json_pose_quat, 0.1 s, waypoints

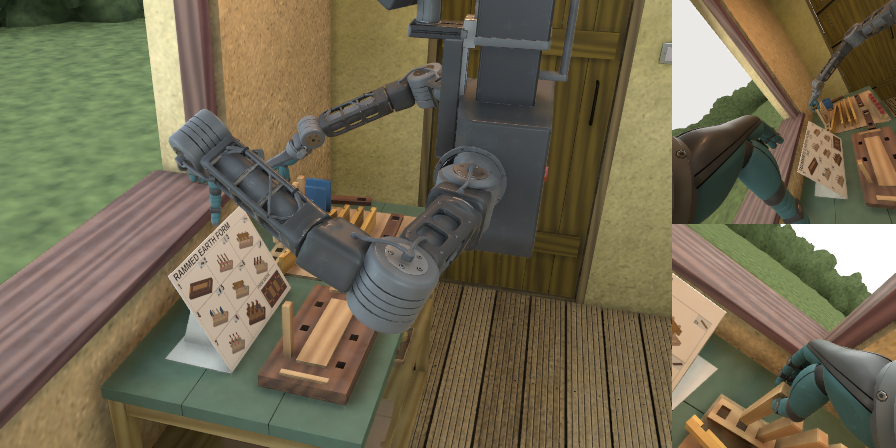R 647 -417 231, 1 1 -100, 100 2 1, 14, tips 16 31 124, 24 61 125, 6 60 125, -10 43 56. L 470 328 578, 13 -23 -96, -48 84 -26, 96, tips 15 12 123, 21 -106 124, 4 -106 125, -13 -107 122. Base. Camera -53 1332 1104, 25 -85 -46, -96 -28 0
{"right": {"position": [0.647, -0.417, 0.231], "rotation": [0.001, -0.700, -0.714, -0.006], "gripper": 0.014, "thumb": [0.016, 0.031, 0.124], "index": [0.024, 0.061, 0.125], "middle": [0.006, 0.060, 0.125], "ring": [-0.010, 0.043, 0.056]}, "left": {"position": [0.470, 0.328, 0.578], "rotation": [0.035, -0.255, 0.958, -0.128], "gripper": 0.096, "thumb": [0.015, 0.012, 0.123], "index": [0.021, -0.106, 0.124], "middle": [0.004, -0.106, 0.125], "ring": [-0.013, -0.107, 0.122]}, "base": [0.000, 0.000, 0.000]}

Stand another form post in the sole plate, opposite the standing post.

{"right": {"position": [0.647, -0.419, 0.232], "rotation": [0.005, -0.704, -0.711, -0.001], "gripper": 0.000, "thumb": [0.018, 0.054, 0.116], "index": [0.022, 0.051, 0.121], "middle": [0.006, 0.048, 0.120]}, "left": {"rotation": [0.032, -0.258, 0.958, -0.124]}}
